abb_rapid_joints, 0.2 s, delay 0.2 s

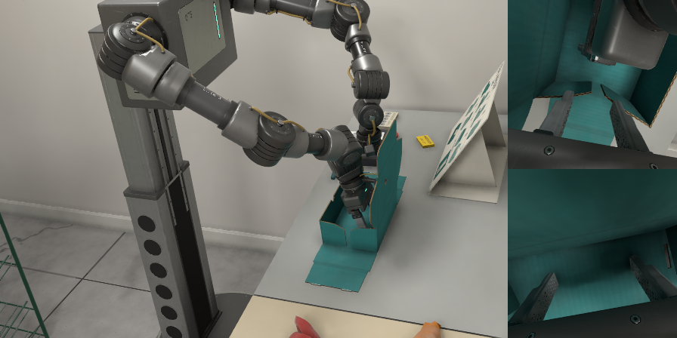R joints 53 -4 -92 51 -49 -43 129, 543 12 17, 33 0 -94, 0 -100 0, 95. L joints 74 14 -115 77 -55 -8 64, 516 128 85, 2 -7 -100, -100 -2 -2, 49. Torso joints 920. Base. Camera 890 -1364 1031, -39 78 -49, 92 38 -12
T_ROB_R: MoveAbsJ [52.6,-4.5,-91.7,50.7,-48.5,-42.6,129.4], vmax, fine, tool0;
T_ROB_R: g_MoveTo 95.2;
T_ROB_L: MoveAbsJ [74.1,14.3,-114.7,77.3,-54.9,-8.2,64.4], vmax, fine, tool0;
T_ROB_L: g_MoveTo 49.2;
Set_torso [920.0];
Set_base [0.0,0.0,0.0];

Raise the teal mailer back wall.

T_ROB_R: MoveAbsJ [56.8,2.6,-84.7,70.2,-69.6,-49.6,146.7], vmax, fine, tool0;
T_ROB_R: g_MoveTo 40.5;
T_ROB_L: MoveAbsJ [72.9,14.6,-115.1,77.4,-53.1,-10.5,64.3], vmax, fine, tool0;
T_ROB_L: g_MoveTo 50.4;
Set_base [-0.1,0.0,0.0];
